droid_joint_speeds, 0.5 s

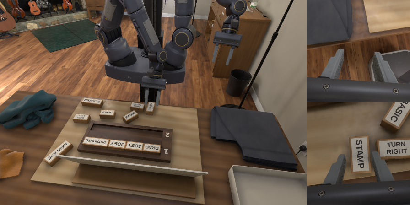R joints -52 57 4 119 91 -42 141, 353 73 49, 54 -4 -84, -8 -100 0, 44. L joints 76 -27 6 134 33 57 75, 227 371 230, 50 -13 -86, -26 -97 0, 50. Torso joints 498. Base. Camera 972 143 629, -73 -7 -68, -12 99 2

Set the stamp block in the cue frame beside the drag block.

[0.02, 0.05, -0.03, -0.03, -0.06, 0.02, 0.02, 0.77, 0.00, 0.00, 0.00, 0.00, 0.00, 0.00, 0.00, 0.55, 0.000, 0.000, 0.000, 0.000]
